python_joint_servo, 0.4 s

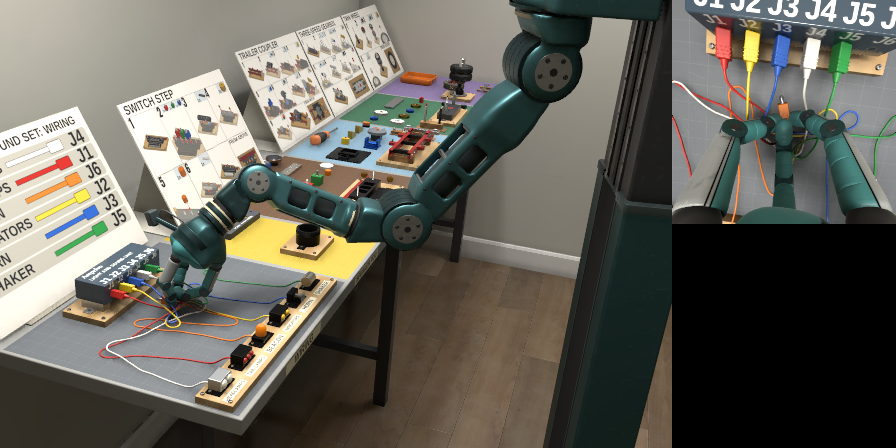R joints -14 31 80 24 -63 131, 647 167 22, 35 0 -94, -54 -82 -20, 6, tips 0 -11 152, 13 8 154, 7 -4 137. Torso joints 603. Base. Camera 260 1298 674, 10 -92 -39, -99 -13 6
arm.servo_j([-0.239, 0.539, 1.402, 0.420, -1.095, 2.291])
arm.gripper.move(0.006)
arm.move_thumb(0.000, -0.011, 0.152)
arm.move_index(0.013, 0.008, 0.154)
arm.move_middle(0.007, -0.004, 0.137)
torso.move(0.603)
base.move(0.000, 0.000, 0.000)

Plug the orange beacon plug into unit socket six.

arm.servo_j([-0.108, 0.515, 1.574, 0.541, -1.188, 2.346])
arm.gripper.move(0.000)
arm.move_thumb(0.000, 0.005, 0.143)
arm.move_index(-0.005, -0.003, 0.144)
